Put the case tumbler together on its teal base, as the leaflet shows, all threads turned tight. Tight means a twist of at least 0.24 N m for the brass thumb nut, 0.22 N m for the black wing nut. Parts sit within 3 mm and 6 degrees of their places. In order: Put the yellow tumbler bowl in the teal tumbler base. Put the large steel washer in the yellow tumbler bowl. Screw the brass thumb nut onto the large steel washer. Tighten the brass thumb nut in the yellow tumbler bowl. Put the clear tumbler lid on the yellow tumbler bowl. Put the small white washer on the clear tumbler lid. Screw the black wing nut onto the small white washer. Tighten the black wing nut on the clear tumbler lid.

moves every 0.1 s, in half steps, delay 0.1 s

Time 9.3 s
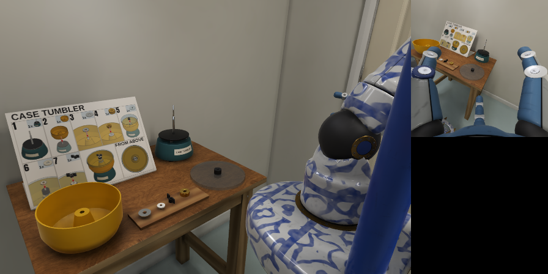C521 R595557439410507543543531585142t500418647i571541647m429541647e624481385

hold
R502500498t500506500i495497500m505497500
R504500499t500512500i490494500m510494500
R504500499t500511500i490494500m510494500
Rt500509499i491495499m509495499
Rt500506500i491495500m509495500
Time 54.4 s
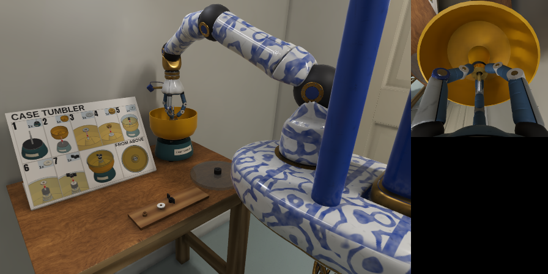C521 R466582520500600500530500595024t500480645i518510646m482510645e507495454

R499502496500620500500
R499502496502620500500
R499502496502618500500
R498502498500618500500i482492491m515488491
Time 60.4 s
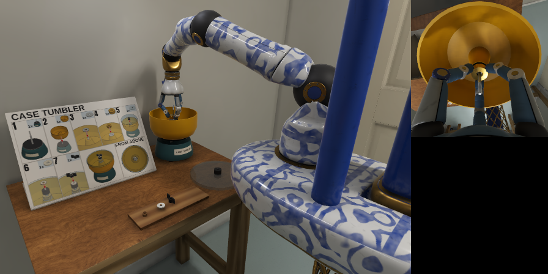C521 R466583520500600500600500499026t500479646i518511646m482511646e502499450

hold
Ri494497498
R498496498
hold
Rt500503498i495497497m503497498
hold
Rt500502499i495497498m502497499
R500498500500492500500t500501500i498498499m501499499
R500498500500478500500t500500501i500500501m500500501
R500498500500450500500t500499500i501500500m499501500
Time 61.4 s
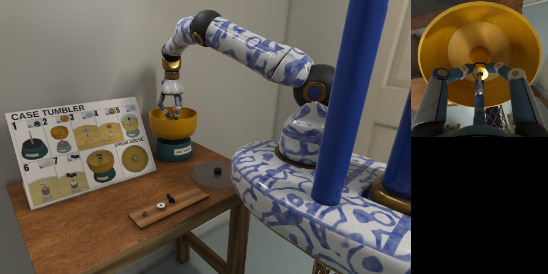C521 R466583520500600500600500500027t500479646i519511647m481511646e502499450

R502498500498414500500t500498500i501500500m499501500
R502498500498390500500t500497500i502500500m498501500
R500498500500384500500t500497500i502501500m498502500
R500500500500384500500t500496500i504502500m497502500
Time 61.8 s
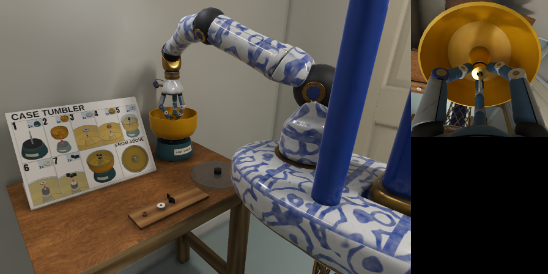C521 R466582520500600500583500556031t500477647i520512647m480512646e504497452

R500500500498384500500
R502500500498382500500
R500500500498386500500t500499500
R500498500498384500500t500499500m499500500
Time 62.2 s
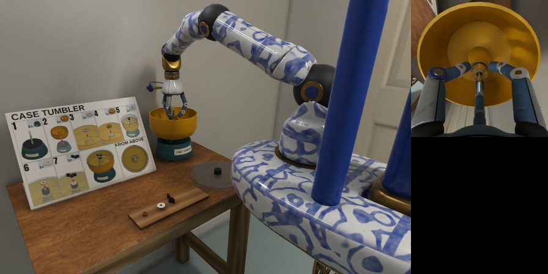C521 R466583519500600500511500599038t500473647i524514647m477514646e508495455

R500498500498384500500e512496509
R500500500498384500500
R500500500498384500500
R502500502500384500500
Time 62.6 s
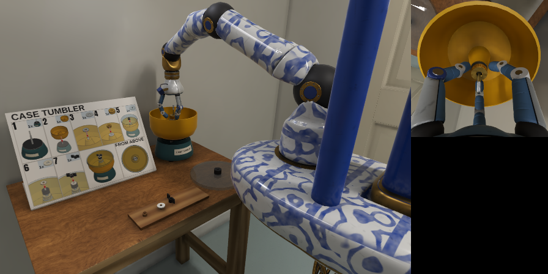C521 R466582519500600500431500572040t500472647i524514647m476514646e511494457

R502500500500384500500
R500498498498384500500
R500498500498384500500
R500500502498384500500t500505500i495497499m504498500
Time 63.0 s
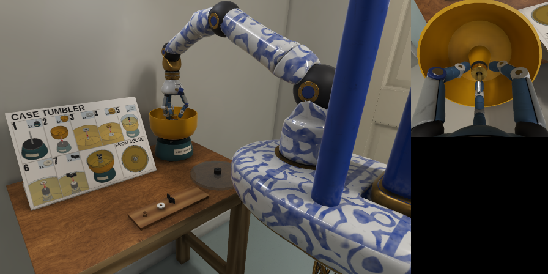C521 R466582519500600500400500494040t500472647i524514647m476514646e515492461

R500500500498384500500
R500500500498386500500t500505500i495497499
R502500500500384500500t500501500i499499500m501500500
R500500500500436500500t500504498i495497498m505497498
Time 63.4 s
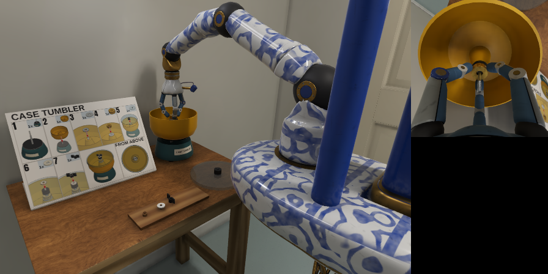C521 R466582519500600500440500420031t500477647i520512646m479512646e518493464

R500498500500530500500t500508497i489494496m510494496
R500500500502596500500t500509496i488493494m511493495e481498484
R500498500502618500500t500507498i490495496m508495497
R500498498502620500500t500507497i489495495m508494496
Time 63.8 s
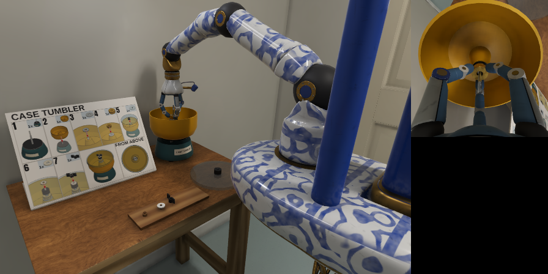C521 R466583520500600500436500423026t500479646i519510646m483511645e518493464

R500498500500622500500t500509496i488494494m510493495
R498498500500620500500i487494494
R500498500502620500500
R500498498502620500500
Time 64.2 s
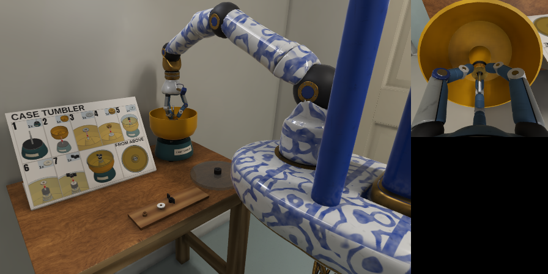C521 R466583520500600500400500503025t500479646i519510646m483510645e514493461

R500498498502620500500
R500498500502620500500
R498498500502620500500e477508483
R498498500502620500500
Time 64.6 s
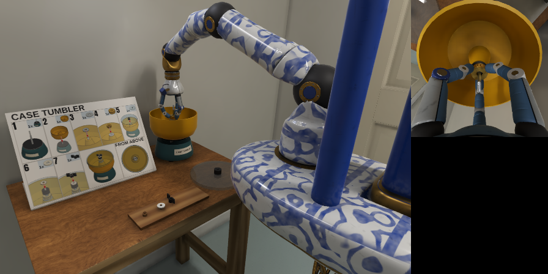C521 R466583520500600500440500580025t500479646i518510646m482510646e511494458

R500498500502620500500
R500498498502620500500
R500498498502620500500
R500498500502620500500
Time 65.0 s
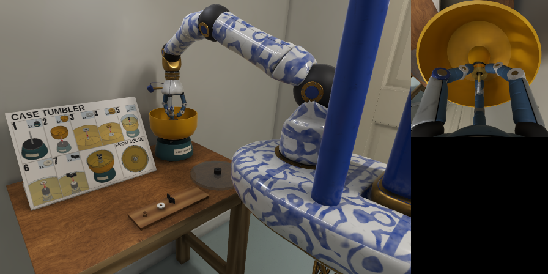C521 R466583520500600500525500597025t500480646i518510646m482510646e507495454

R500498500502620500500
R500498498502620500500
R500498498502620500500
R500498500500594500500
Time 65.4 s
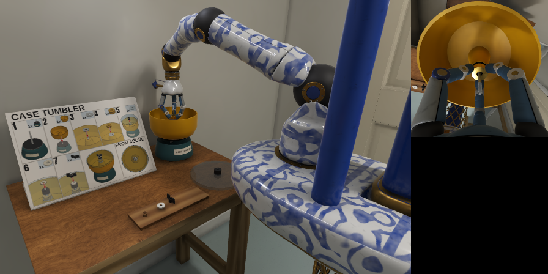C521 R466583520500600500591500541025t500480645i518510646m482511646e504498452

R498498500500546500500
R500498498500512500500t500507497i489495495m509493495
R500498498t500505498i491496496m507494496
hold
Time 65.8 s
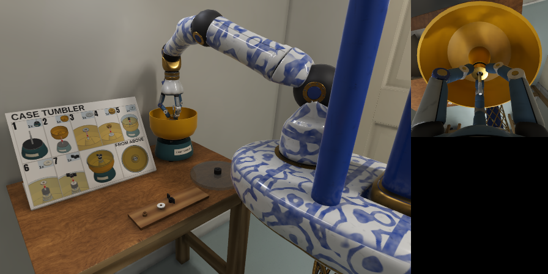C521 R466583520500600500600500499025t500480645i518510646m482511646e502499451

R500498500500492500500t500503499i495498498m503497498
R500498500500476500500t500501500i499500500m501500500e498502498
R500498500500448500500t500499500i501500500m500501500
R500498498500414500500t500498500i502500500m499501500
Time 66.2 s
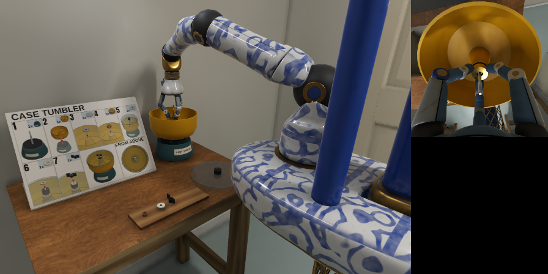C521 R466583520500600500600500507027t500479646i518512646m481511646e502499451

R500500500498392500500t500498500i502500500m499501500
R500500500498384500500t500497500i502500500m498502500
R500500500498384500500
R502498500498384500500
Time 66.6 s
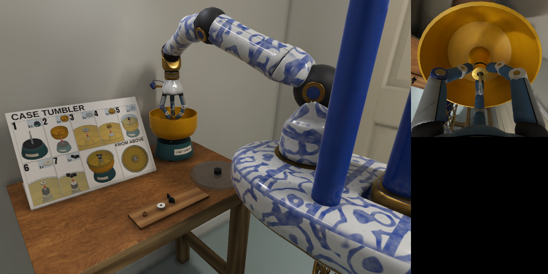C521 R466583519500600500569500572032t500477646i521512646m480512646e505497453

R502498502500384500500t500499500i502501500m498501500
R500500500498384502500t500498500
R500500500498384500500
R500498500498384500500t500498501m499500501e510496508
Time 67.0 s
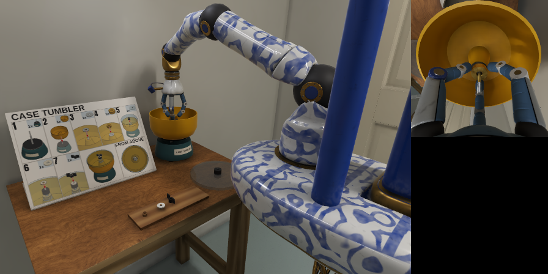C521 R466583519500600500490500599036t500474646i523513647m478514646e509495456

R500498500498384500500
R500500500498382500500m499500500
R500500500500384500500
R500500500500384500500
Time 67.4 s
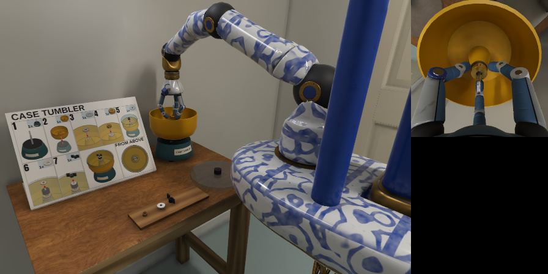C521 R466583519500600500417500556038t500472647i523513647m477514647e511494458

R500500500498382500500
R502500500498384500500
R502500500498384500500t500506500i496498500m504498500
R500498500498384500500
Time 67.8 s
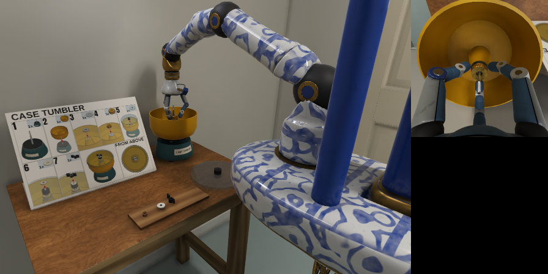C521 R466583520500600500404500473039t500472647i523513647m476514646e515493462

R500500500498382500500t500505500i496497500m504498500
R500500500500384500500i499499500m501499500
R500498500500436500500t500505498i495497498m504497498
R500498500500530500500t500510496i489494495m510494496
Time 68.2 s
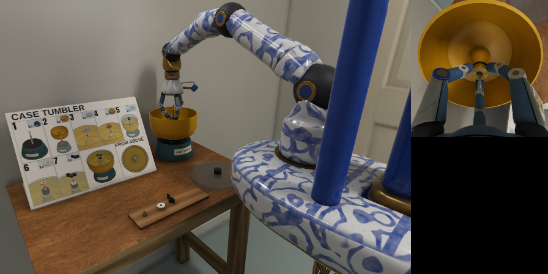C521 R466583520500600500458500409030t500478647i520511647m480512646e519493465

R500500500500596500500t500509496m509495496
R498500498502618500500t500506498i492496497m506496498
R498498498502620500500e476498478
R498498500502620500500
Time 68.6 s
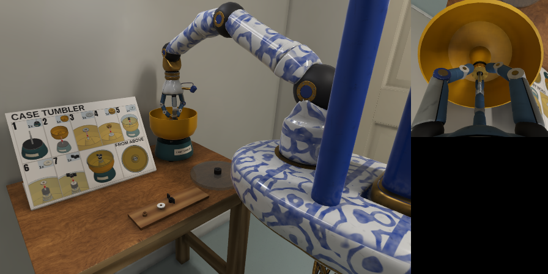C521 R466583520500600500420500440026t500480646i519510646m482511645e517493463

R498500500502620500500
R500500500502622500500i493498497m504497498
R500500500500622500500t500505498i494499498m503498499
R500500500500622500500t500504498i495499498
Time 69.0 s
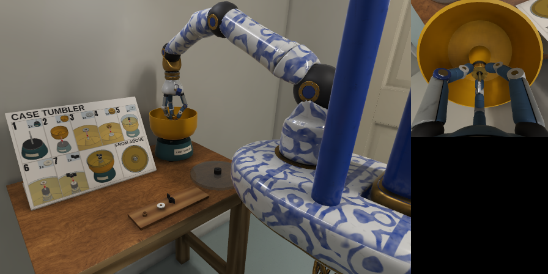C521 R466583520500600500403500525026t500479647i519510646m482510646e513493459

R498500500502620500500i496499499m502498499
R500500500502620500500i497499499
R500500500502618500500m503498498
R500500500502620500500t500505498i495497498m506497498
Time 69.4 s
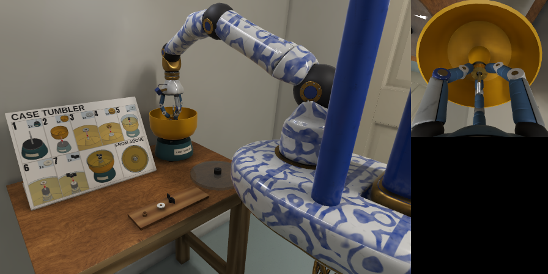C521 R466583519500600500459500591027t500479646i518511646m481511646e510494457

R500498500502620500500t500506498i494497498m506497498
R500500500502620500500i493496497m507496497e479512483
R500500500502620500500t500506498i493497497
R500500500502620500500m506496497
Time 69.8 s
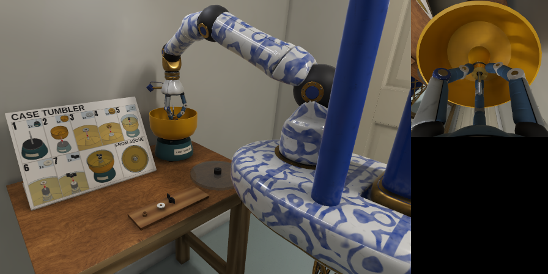C521 R466583520500600500546500589026t500479646i519510646m482511646e506496454

R500500500502620500500t500505499i494498498m505496498
R500500498500622500500t500504499i495498498m504496498
R500500498500594500500
R500500500500544500500t500503499i496498499m502497499
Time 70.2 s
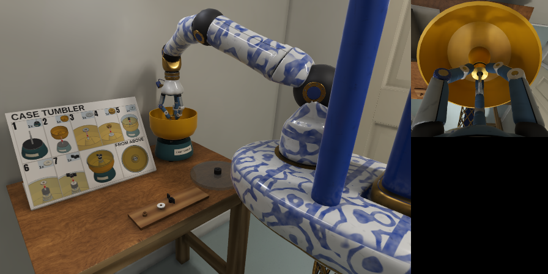C521 R466583520500600500598500519026t500480647i519511647m482511646e503499451

Rt500502499i497499499m501498499
Rt500501499i497500499m500498499
Ri498500499
hold
Rt500503499i495498498m503497499
Rt500504498i493497497m505497498
R502500498500502500500t500505498i492496497m506496498
hold
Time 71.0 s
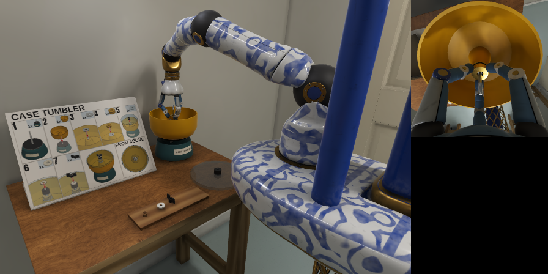C521 R466583520500600500600500500027t500480646i519511646m481511646e502499451

R500500500
Rt500506498i491497497m506496497
R500500500500496500500t500505499i493497498m505497498
R500500500500484500500t500501499i498499499m502499499
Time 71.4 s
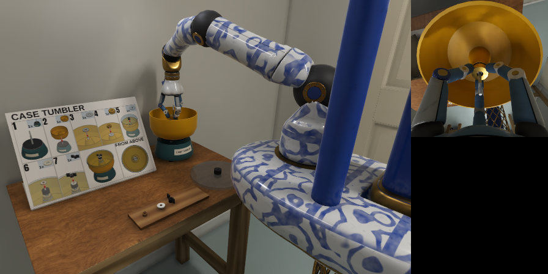C521 R466583520500600500600500499026t500480646i519511646m482510646e502499451

R500500498500466500500t500499500i501500500m499500500
R500500498500432500500t500498500i502500500m499501500
R500500500500400500500t500498500i502500500m499502500
R500500500498386500500t500498500i502500500m498502500e510494508
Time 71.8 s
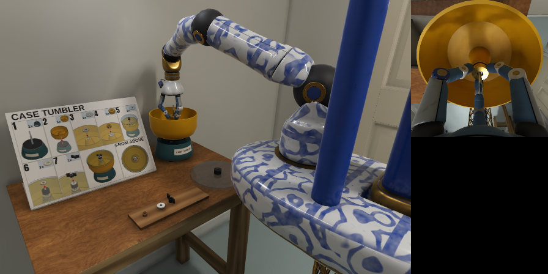C521 R466583519500600500596500527029t500478646i520512647m480510646e503498451

R500500500498384500500t500496500i503501500m497502500
R500500500498384500500t500496500
R502498500500384500500i502502500
R500498502500384500500m499501501
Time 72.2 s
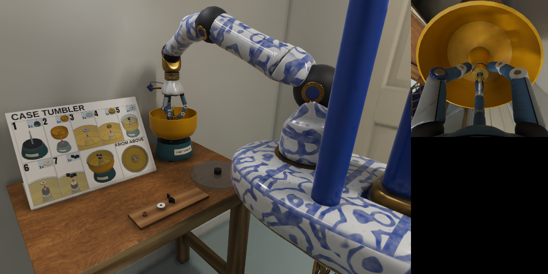C521 R466583519500600500543500590036t500474646i523512647m478513646e506496454

R500500500498384500500t500499500
R500500500498384500500m499501500
R500498500498384500500
R500498500498384500500
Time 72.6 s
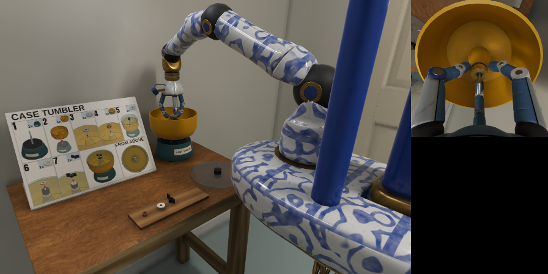C521 R466583519500600500458500591039t500473646i524514647m477513647e510494457

R502500500498384500500
R502500500498384500500e512498511
R500500500498384500500
R498500500498384500500
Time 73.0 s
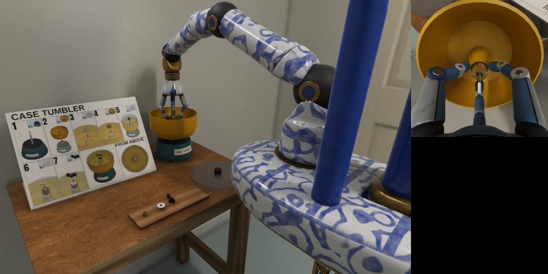C521 R466583520500600500404500527039t500472646i524514647m476514646e513493460

R500498500500382500500t500503500i497498500m502499500
R502498500500382500500t500505500i496497500m503498500
R500500500498384500500i496497500m503498500
R500500500498384500500t500504500i496498500m503498500
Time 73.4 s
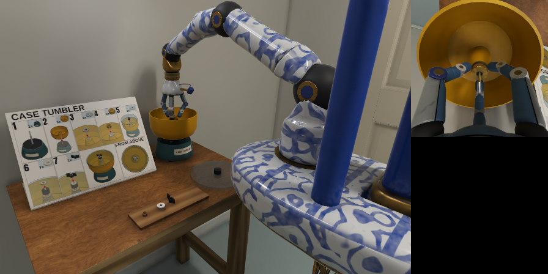C521 R466583519500600500417500444035t500475646i522513647m477513646e517492463

R500500500500400500500t500501500i499500500m501499500
R500498500500482500500t500504498i494497497m505497498
R500500500500570500500t500508497i489494495m510495496
R500500500502612500500t500511495i486492493m513493494
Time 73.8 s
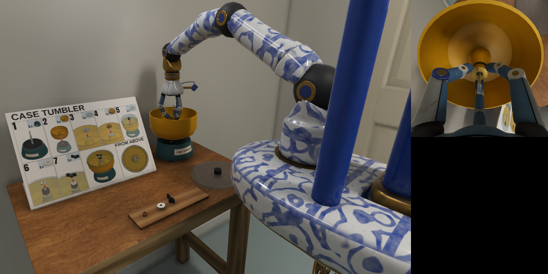C521 R466583519500600500461500408029t500478646i519511647m480511646e519493465

R500500500502620500500t500509496m511493495
R500500500502622500500m510493495
R498498500500620500500e478504481
R498498500502620500500i486494494
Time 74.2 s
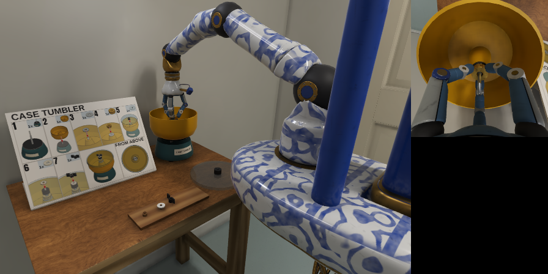C521 R466583519500600500405500470025t500480645i518510646m482511645e516493462

R500498500502620500500
R500498500502620500500
R500500500502620500500
R500500500502622500500
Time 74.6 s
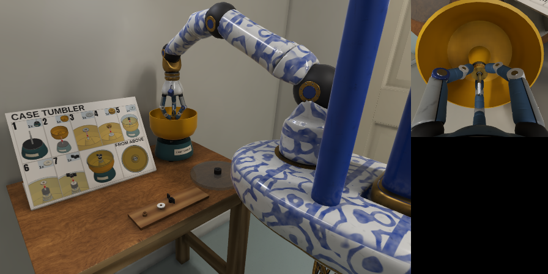C521 R466583519500600500417500555025t500479646i518509646m482510645e511494458

R500498500500620500500
R500498500502620500500
R500500498502622500500
R500500498502620500500
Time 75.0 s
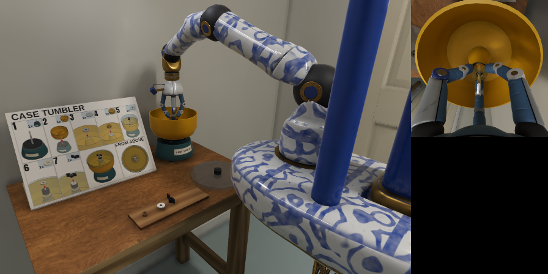C521 R466583520500600500492500600025t500479646i517510646m481510645e508495456

R500498500502620500500
R500498498502620500500e479512483
R500498498502620500500
R500500498502620500500
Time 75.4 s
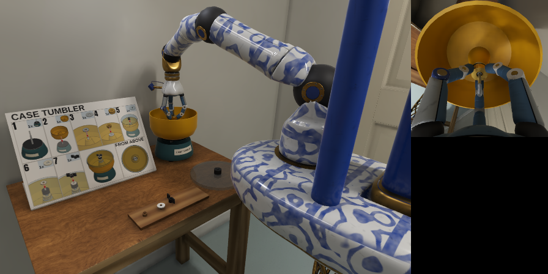C521 R466583520500600500573500569025t500480645i518510646m482510645e505497453

R500500498500612500500
R500498498500570500500
R500498498500526500500
hold
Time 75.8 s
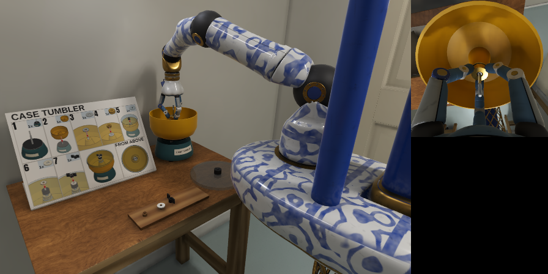C521 R466584520500600500600500501025t500480645i518510646m482511645e502499451

hold
R500498498500484500500t500506497i490496495m508494496
R500498498500464500500t500502499i496499499m503498499
R500498498498430500500t500499500i501500500m500501500
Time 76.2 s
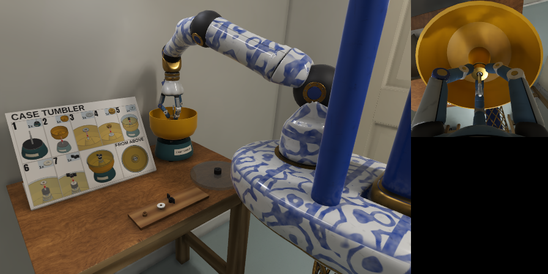C521 R466583520500600500600500503025t500480645i518511646m482510645e502499451

R500500498498402500500t500499500m499501500
R500500500500390500500t500498500i501500500m498502500
R500500500500388500500t500498500i502500500m498502500
R502500500498386500500t500497500i502500499m498502500e510494508
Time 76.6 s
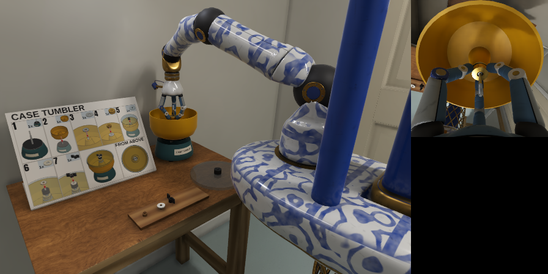C521 R466583519500600500579500562030t500478645i520512647m480511646e504497452

R502498500498388500500t500498500m499501500
R500498500498390500500t500498500i503501500
R500498500498388500500t500498500m499501500
R500500500498388500500t500498501m498501501
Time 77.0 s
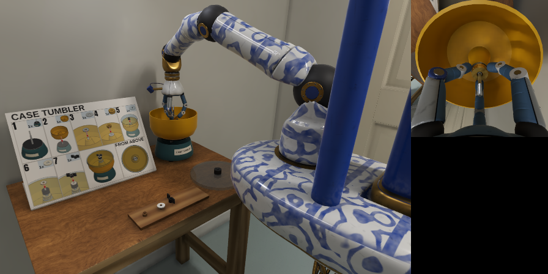C521 R466583519500600500507500600034t500475646i522512646m478513646e507495455

R500500500500388500500t500498501i501501500
R500500502500388500500
R500500500498388500500
R502500500498390500500
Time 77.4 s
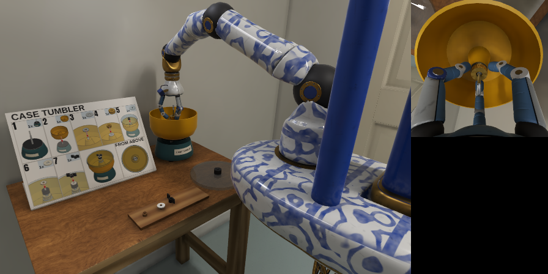C521 R466583519500600501430500572038t500473646i524513646m477514647e511494457

R502498500498390500500
R500498500498390500500
R500500500498388500500
R500500500500390500500
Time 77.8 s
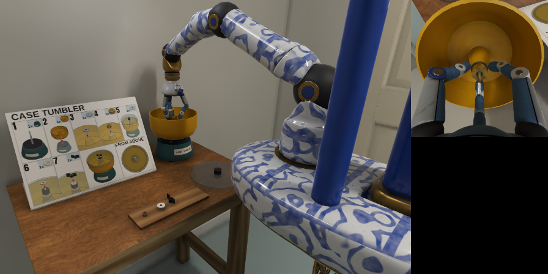C521 R466583519500600500400500497039t500473646i524514646m476514647e514493461

R500498500500388500500e512498509
R500498500498390500500
R500500500498388500500t500502500i498499500m503498500
R500500500500388500500t500505500i496498500m505497500
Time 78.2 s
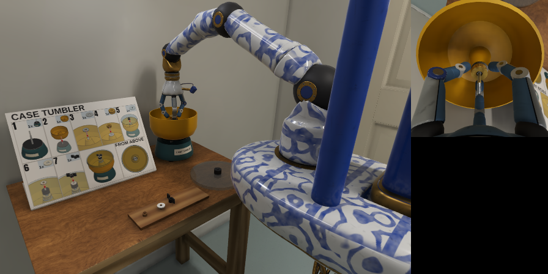C521 R466583519500600500434500424039t500473646i524514646m476514647e518493464

R500500500500390500500
R500500500498390500500t500504500i496498500
R500500500498402500500t500502499i497498499m504498498
R502500500500480500500t500506498i492495497m509495496
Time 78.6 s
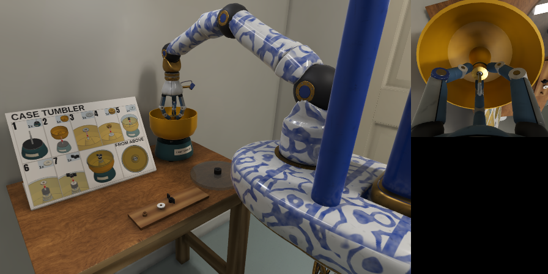C521 R466583519500600500512500401030t500477647i520512646m481511647e521494467

R500500500502564500500t500509496i488493494m514492493
R500498500502604500500t500509496i488493494
R500498500500612500500t500507497i489495495m511493495
R500498500500612500500t500508497i488495495m511492495
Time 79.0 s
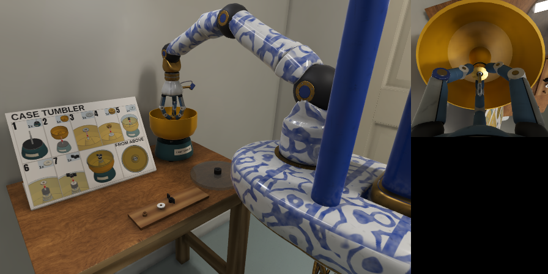C521 R466584519500600500488500401025t500479646i519510646m483511646e520493466

R500498500502612500500e480496481
R500498500502612500500
R500498500502612500500m510493495
R500498500502610500500t500507497i490496496
